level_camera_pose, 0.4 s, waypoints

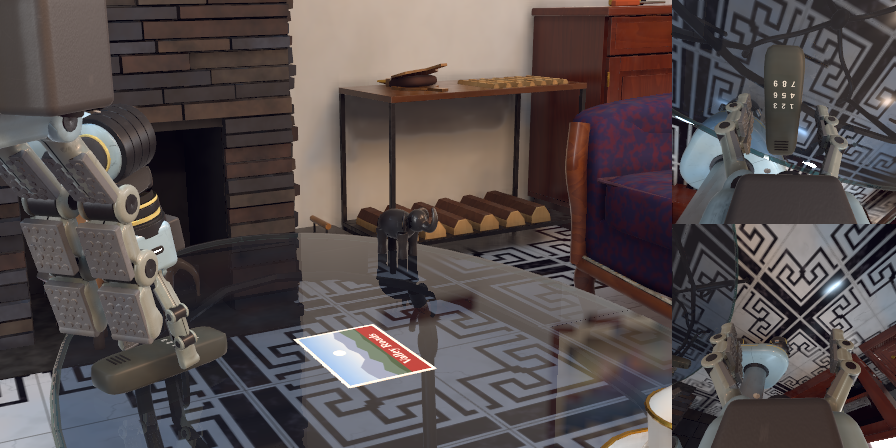R -120 131 271, 0 100 0, -34 0 -94, 104. L -193 351 844, 12 99 12, 71 -1 -70, 78. Camera 377, -1 25 97, 100 2 0
R470533318500600500466500406104 L452588461512599512571499430078

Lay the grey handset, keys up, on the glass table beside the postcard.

L452590461513599512571499430078
